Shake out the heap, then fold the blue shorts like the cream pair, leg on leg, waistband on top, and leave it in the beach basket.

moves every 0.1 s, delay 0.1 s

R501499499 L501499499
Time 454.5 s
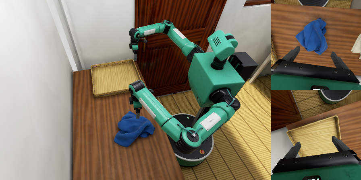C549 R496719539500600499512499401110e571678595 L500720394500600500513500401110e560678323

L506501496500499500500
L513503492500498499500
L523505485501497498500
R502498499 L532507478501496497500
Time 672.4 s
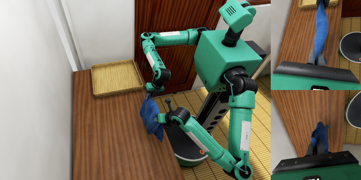C549 R519710408467594491591534524009e521658505 L530710369459582539591535523008e622707303

hold
hold
hold
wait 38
B505501495
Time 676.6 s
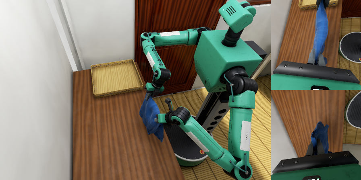C549 R519710408467594491591534524009e521658505 L530710369459582539591535523008e622707303

B515503486
B527505475
L496501501500500499500 B538507466
B546508458
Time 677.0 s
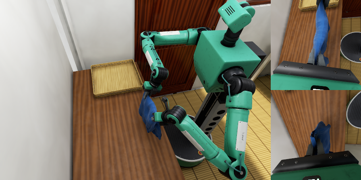C549 R510709412466594493592535519009e515659510 L519709373461582541592535518008e603707302

B552508452
B554508450
B553508451
B550508453
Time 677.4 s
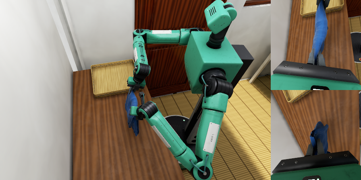C549 R484710425466594497594534507009e503658522 L488710385467582546594534506008e561707304

B543507459
B535506467
B524505477
B512503489
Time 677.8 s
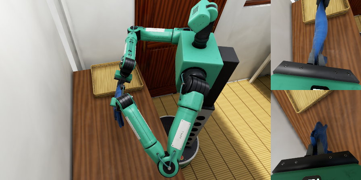C549 R467710438466594501594534497009e497658530 L467710397472582549594534496008e537707308

hold
hold
hold
hold
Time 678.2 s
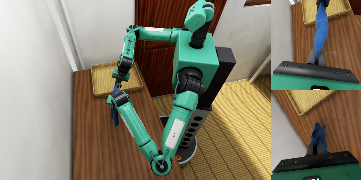C549 R466709440465594502594535495009e496658532 L464709399473582550594534494008e531707309

hold
hold
hold
hold
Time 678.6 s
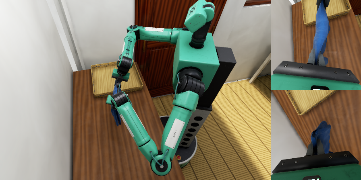C549 R464710440466594502594534495009e496658532 L463710400473582550594534494008e531707309

hold
R501499501 L501499501
hold
hold
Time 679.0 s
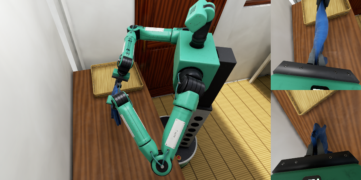C549 R465710440466594502594534495009e496658532 L463710400473582550594534494008e531707309

hold
hold
hold
hold
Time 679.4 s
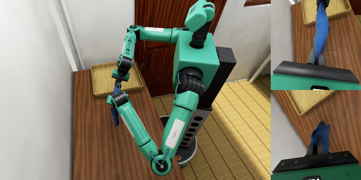C549 R465710440466594502594534495009e496658532 L463710400473582550594534494008e531707309

hold
hold
hold
hold
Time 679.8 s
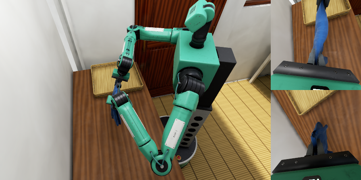C549 R465710440466594502594534495009e496658532 L463710400473582550594534494008e531707309

hold
hold
hold
hold
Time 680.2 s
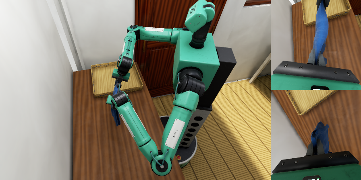C549 R465710440466594502594534495009e496658532 L463710400473582550594534494008e531707309

hold
hold
hold
hold
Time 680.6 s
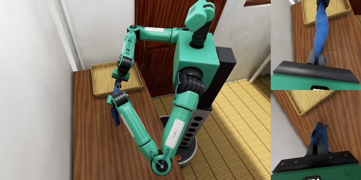C549 R465710440466594502594534495009e496658532 L463710400473582550594534494008e531707309

hold
hold
hold
hold
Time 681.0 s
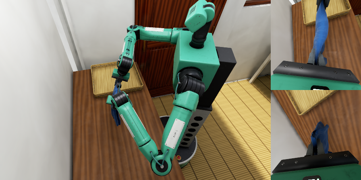C549 R465710440466594502594534495009e496658532 L463710400473582550594534494008e531707309

hold
R497498507 L498498507
R492498515500499500500 L494498514500499500500
R485498524500498500500 L488497524500498500500
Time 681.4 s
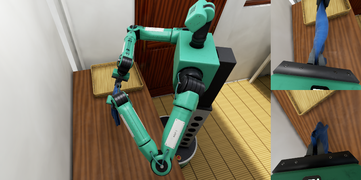C549 R464710441466594502594534495009e496658533 L463710400473582550594534494008e530708310

R481498530500497500500 L485497530500497500500
R479497532 L484497532500497500500
R480497532500498501500 L484497532500497501500
R481497531500497501500 L485497531500497501500
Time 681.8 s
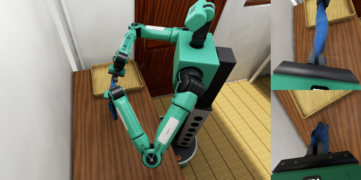C549 R455709453466594500594534498009e500658544 L456709413471582549594534498008e517712323

R481497531500497501500 L485497531500497501500
R480497532500497500500 L485497532500497500500e476507534
R480498533500497500500 L485497532500497500500e478506535
R480498533500497501500 L485498532500497500500
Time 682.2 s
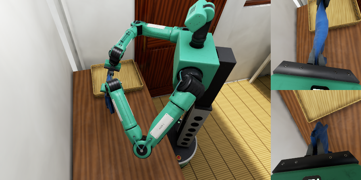C549 R447709464466594499594534502009e503658551 L449709424469582548594534502008e509714333

R481498532500498501500 L485498533500497501500
R482499532500498500500 L485498532500497501500
R481499532500497500500 L485498532500497500500
R480498533500497501500e509498514 L485498533500497500500
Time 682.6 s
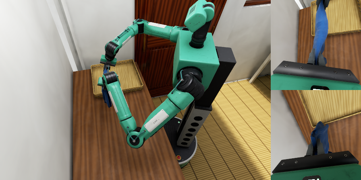C549 R438709480466594497594534506009e508658560 L441708439467582546594534507008e499715349

R480498533500497501500 L485499534500497501500
R480498535501497500500 L485498534500497501500
R481499534501497500500 L485498534500497500500
R480498534500498501500 L485498534e488496536
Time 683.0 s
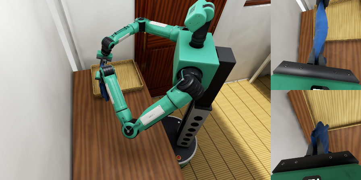C549 R429709494466594496593534511009e512658565 L434708454465582544593534511008e492713363

R480498534500498501500 L485499535500497501500
R481499535500497500500 L486499535500497501500
R481499534500497500500 L485498534501497501500
R482498533500497501500 L486498533501497500500
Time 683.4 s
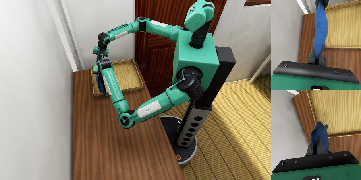C549 R420709508466594494593534515009e514659568 L427709468463582543593534514008e488710377

R483498531501498501500 L487498532500497500500
R484498530501498500500 L488498530500497500500
R485498529501497500500e498498497 L488498529500497501500
R486498527 L489498527
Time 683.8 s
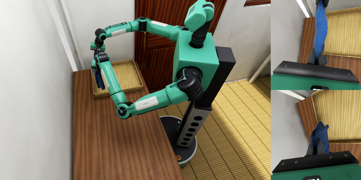C549 R412709521467594493592534518009e514659568 L421709482462583541592534518008e485705389

R487498525500498501500 L490498525501498500500e498491529
R489499524 L490498524501498500500
R489499523500499500500 L491498523
R489499522501499500500 L492499522500499501500
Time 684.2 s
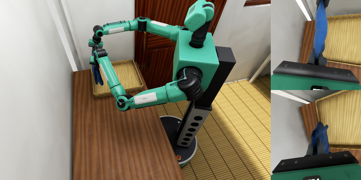C549 R406709533466594492592534520009e514659568 L416709493460582540592534520008e484701400

R490499521 L492499521500498501500
R491499520501499501500 L492499520
R492499519 L493499519e497484519
R493499518500499500500 L494499518500499500500e496481515
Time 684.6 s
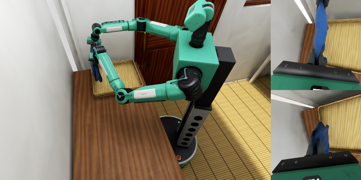C549 R401709542466594492591535522009e512659566 L412709503459582540591535522008e483696409

R493499517500498500500 L495499517e497482516
R495499513 L496499513501499500500e498485514
R497499509 L498499508501499500500e498489509
L500498503e499493505
